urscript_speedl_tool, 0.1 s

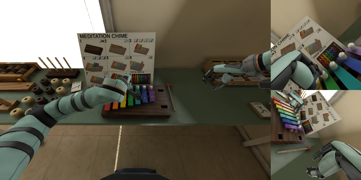R 302 281 264, 0 100 0, -57 0 82, 13, tips 13 21 105, 13 57 106, 5 37 62. L -29 362 335, 12 94 32, -7 33 -94, 0, tips 18 -37 68, 15 -38 104, 5 -37 62. Base. Head 0 34. Camera 1234, 0 77 64, 100 0 0

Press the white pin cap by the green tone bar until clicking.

speedl(in_tool([0.000, 0.000, 0.000, 0.00, 0.00, 0.00]), a=5) # right
rq_move(212) # right
set_thumb([0.000, 0.000, 0.000]) # right
set_index([0.000, 0.000, 0.000]) # right
set_middle([0.000, 0.000, 0.000]) # right
speedl(in_tool([-0.003, 0.017, 0.029, 0.00, 0.00, 0.00]), a=5) # left
rq_move(255) # left
set_thumb([0.000, 0.000, 0.000]) # left
set_index([0.000, 0.000, 0.000]) # left
set_middle([0.000, 0.000, 0.000]) # left
set_base([0.000, 0.000, 0.00])
set_head([0.00, 0.00])
